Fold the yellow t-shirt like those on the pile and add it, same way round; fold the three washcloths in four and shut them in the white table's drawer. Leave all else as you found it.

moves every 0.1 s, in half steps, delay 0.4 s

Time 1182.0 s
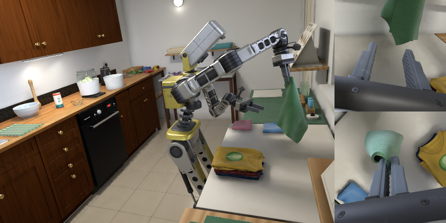C518 R629579541510596472422490438005e561543526 L610622576566517427426500433040e563650677

R498498501500484500500 L500502496500504500500
R500498500500484500500 L500504496500506500500
R500500500500484500500 L500504496499506498500
R501502502500482500500e493496492 L500504496498504501500
R501500502500480500500 L500504496498504501500
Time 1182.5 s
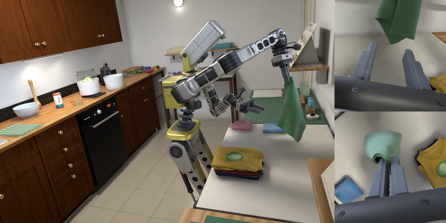C518 R629579541513596474431490429005e560544524 L610623575564516425424500435040e564649679

R500498500500480500500 L502504495499506498500
R500500500500480500500 L502504493499506498500
R500500500500480500500 L500504494500506500500
R498500501500480500500 L500504496500506500500
R500500500500480500500 L502504495500506500500
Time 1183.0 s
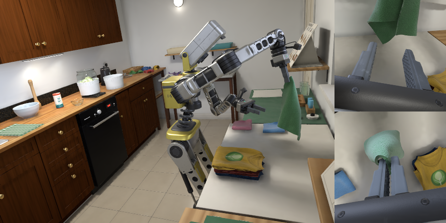C518 R629579542518596476445490417005e558543522 L610624574560515422421500439040e566648680

R500500500500478500500 L502504493499506498500
R501500502500478500500 L502504493499506498500
R501500502500478500500 L502504493500506500500
R500500500500478500500 L502504493500506500500
R500500500500478500500 L502504493500506500500
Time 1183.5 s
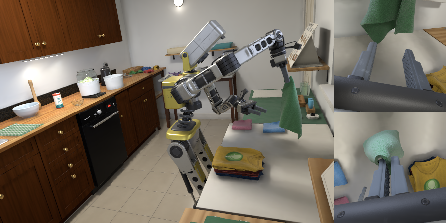C518 R629579542522596480462490408005e556544518 L610625572556515418417500444040e569646682

R498498501500478500500 L502504493497506499500
R500500500500478500500 L502504493497508499500
R500500500500478500500e493498492 L502504495500506500500
R501500502500478500500 L502504495500506500500
R501498502500478500500 L500504494498506501500
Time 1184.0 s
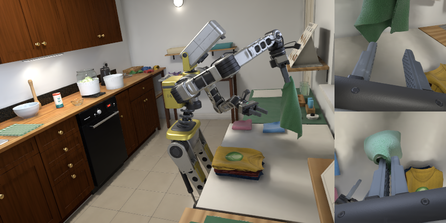C518 R629579542525596485482489402005e555546516 L611626570551514415414501449040e572645683

R500500500501478502500 L502504493499506498500
R500500500500480500500 L502504493499506498500
R500500500500480500500 L502504493500506500500
R501500502500480500500 L502502493500506500500
R501500502500482500500 L502502493500506500500
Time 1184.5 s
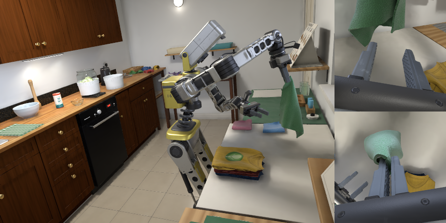C518 R629579542528596491503489401005e554546513 L611627568546513412411500454040e575643684

R500500500500482500500 L502504493
R500500500500482500500 L500504496498504501500
R500500500500484500500 L500502496497506499500
R500500500500484500500 L502502495499506498500
R500500500500484500500 L502504495500504500500
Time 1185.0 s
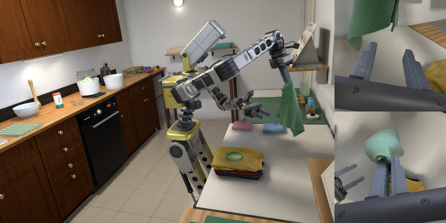C518 R629579542529596496521489403005e553548512 L612628566541512410409501459040e578641685

R500500500500486500500 L502502495500504500500
R500498500500488500500 L502502495
R501500502500488500500 L500502496500504500500
R500500500500488500500 L499502496
R500500500500490500500 L501502497500502500500
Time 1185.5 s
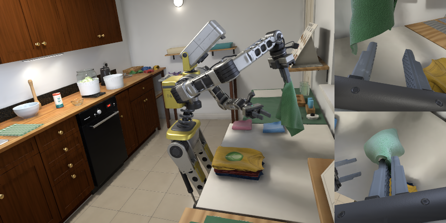C518 R629579542529596500536489407005e553550510 L612629565537511408407500463040e581640685

R500500500500492500500 L500502496500502500500
R501500502500492500500 L500500496500502500500
R500500500500492500500 L501500497498502501500
R498500501500492500500 L501502497498502501500
R500500500500494500500 L501502497500502500500
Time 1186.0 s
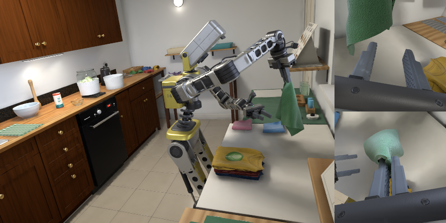C518 R629579542529596503545489412005e553551510 L612629564535511407406501465040e582639685

R500500500500496500500
R500500500500496500500 L502500499500502500500
R500500500500496500500
R500500500500496500500 L500502500
L499502498
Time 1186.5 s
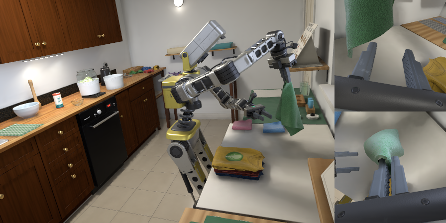C518 R629579542529596505551489415005e553551510 L612630563533511406406500467040e584638685

R500500500500498500500
R500500500500498500500
R500500500500498500500 L500500500500502500500
R500498500500498500500
hold
